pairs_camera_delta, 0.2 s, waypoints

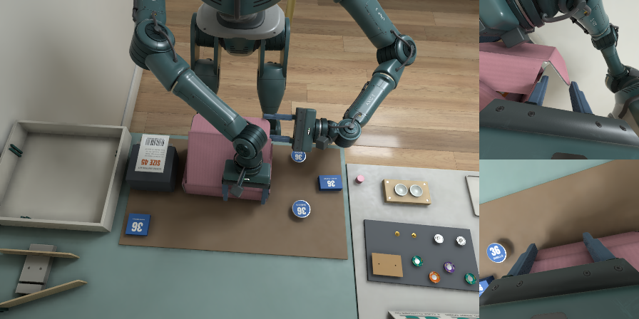R 13 101 907, -5 67 74, -99 -10 2, 90. L 71 -86 895, -100 -9 3, 8 -97 -21, 42. Base. Camera 926, 2 -43 -90

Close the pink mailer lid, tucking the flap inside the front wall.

R: position x=+0 y=+0 z=+1 rotation rx=+0.1 ry=-0.1 rz=-0.1 | L: position x=+18 y=-11 z=-5 grip=-40 | base forward=+0 left=+0 turn_left=+0.0
